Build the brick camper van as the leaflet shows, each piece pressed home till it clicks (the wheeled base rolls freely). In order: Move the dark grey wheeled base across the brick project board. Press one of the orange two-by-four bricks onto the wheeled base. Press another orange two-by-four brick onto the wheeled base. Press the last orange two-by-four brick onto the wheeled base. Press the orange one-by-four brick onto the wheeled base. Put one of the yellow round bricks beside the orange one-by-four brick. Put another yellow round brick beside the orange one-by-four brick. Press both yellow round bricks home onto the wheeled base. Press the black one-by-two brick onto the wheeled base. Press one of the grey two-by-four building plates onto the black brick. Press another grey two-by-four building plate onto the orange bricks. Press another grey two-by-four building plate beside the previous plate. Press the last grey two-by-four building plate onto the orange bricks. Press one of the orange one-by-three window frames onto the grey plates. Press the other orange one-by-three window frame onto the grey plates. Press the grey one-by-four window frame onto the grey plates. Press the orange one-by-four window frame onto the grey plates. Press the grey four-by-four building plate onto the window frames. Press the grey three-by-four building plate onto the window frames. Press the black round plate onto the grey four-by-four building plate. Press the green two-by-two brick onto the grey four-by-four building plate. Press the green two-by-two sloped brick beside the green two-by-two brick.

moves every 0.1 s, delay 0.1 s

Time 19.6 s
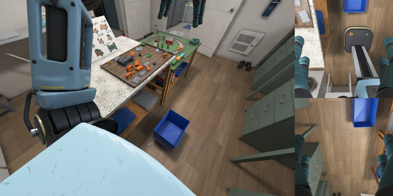C552 R613524297500600500424500565112t519434631i519566631m481566631r481434631e584505236 L529521354500600500576500435112t519566631i519434631m481434631r481566631e468495315 E540553

B531458501
B535453501
B538449502
B540446502
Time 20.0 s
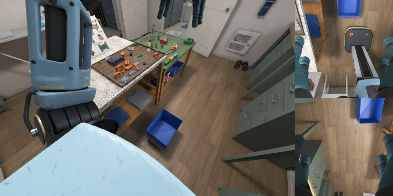C552 R612523297500600500424500565112t519434631i519566631m481566631r481434631e582505235 L528521354500600500576500435112t519566631i519434631m481434631r481566631e466495315 E540553

B541444502
B542443501
B542444502
B541445502
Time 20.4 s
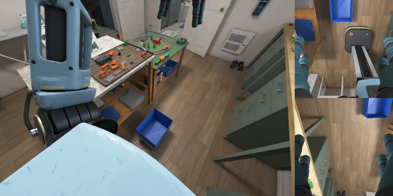C552 R612524297500600500424500565112t519434631i519566631m481566631r481434631e580505236 L528522354500600500576500435112t519566631i519434631m481434631r481566631e464495315 E540553

B539446502
B537449501
B535453501
B531458501
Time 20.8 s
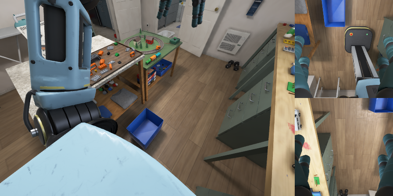C552 R612524297500600500424500565112t519434631i519566631m481566631r481434631e581505235 L528521354500600500576500435112t519566631i519434631m481434631r481566631e464495315 E540553

B527464502
B523470501
B518476501
B512483500
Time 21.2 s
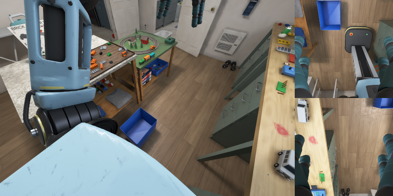C552 R612524297500600500424500565112t519434631i519566631m481566631r481434631e582505235 L528521354500600500576500435112t519566631i519434631m481434631r481566631e465495315 E540553

B507490500
B503496500
B504500500
B508501500
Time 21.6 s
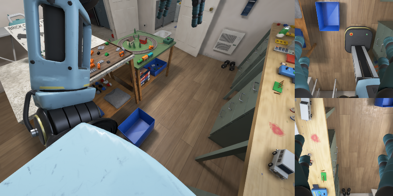C552 R612524297500600500424500565112t519434631i519566631m481566631r481434631e584505235 L528521354500600500576500435112t519566631i519434631m481434631r481566631e467495315 E540553

B514500501
B519500501
B524500500
B528500500
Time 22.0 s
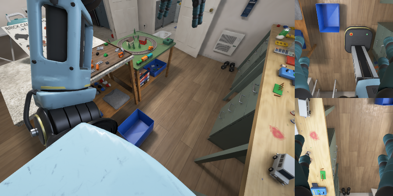C552 R613524297500600500424500565112t519434631i519566631m481566631r481434631e584505235 L528522354500600500576500435112t519566631i519434631m481434631r481566631e468495314 E540553

B532500501
B536500501
B540500500
B543500500
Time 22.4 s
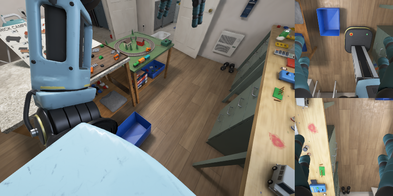C552 R612523297500600500424500565112t519434631i519566631m481566631r481434631e584505234 L528521354500600500576500435112t519566631i519434631m481434631r481566631e468495313 E540553

B546500501
B550500501
B552500501
B554500501
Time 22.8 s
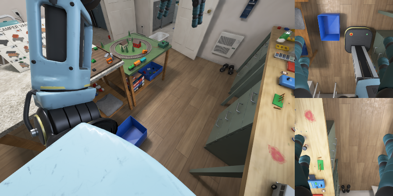C552 R612524297500600500424500565112t519434631i519566631m481566631r481434631e583505234 L528521354500600500576500435112t519566631i519434631m481434631r481566631e467495313 E540553

B555500501
B556500500
B556500500
B557500501
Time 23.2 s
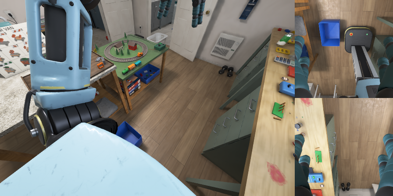C552 R612524297500600500424500565112t519434631i519566631m481566631r481434631e583505233 L528521354500600500576500435112t519566631i519434631m481434631r481566631e466495312 E540553

B557500501
B556500501
R499500498 B555500501
B553500501
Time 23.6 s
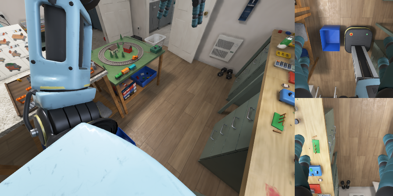C552 R612524297500600500424500565112t519434631i519566631m481566631r481434631e583505233 L528521354500600500576500435112t519566631i519434631m481434631r481566631e466495312 E540553

B551500501
B548500501
B546500500
B543500500
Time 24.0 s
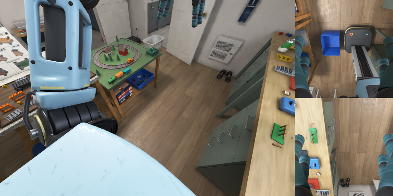C552 R612524297500600500424500565112t519434631i519566631m481566631r481434631e583505233 L528521354500600500576500435112t519566631i519434631m481434631r481566631e466495312 E540553

B539500501
B535500501
B531500500
B526500500
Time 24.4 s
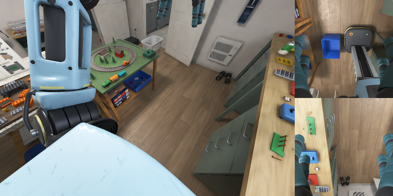C553 R612524297500600500424500565112t519434631i519566631m481566631r481434631e583505233 L528521354500600500576500435112t519566631i519434631m481434631r481566631e466495313 E540553

B522500500
B517500500
B512500500
B507500501
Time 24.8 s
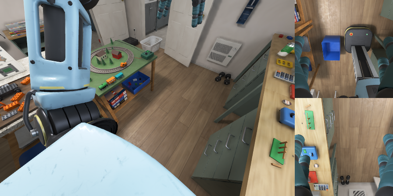C553 R612524297500600500424500565112t519434631i519566631m481566631r481434631e584505234 L528521353500600500576500435112t519566631i519434631m481434631r481566631e467495314 E540553

hold
B503500504
B506500511
B510500519
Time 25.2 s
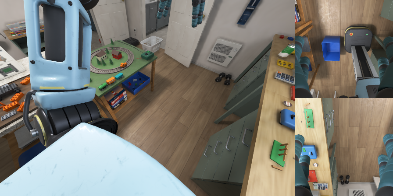C552 R612523297500600500424500565112t519434631i519566631m481566631r481434631e585505235 L528521354500600500576500435112t519566631i519434631m481434631r481566631e468495315 E540553

B513500525
B517501532
B521501538
B524501544
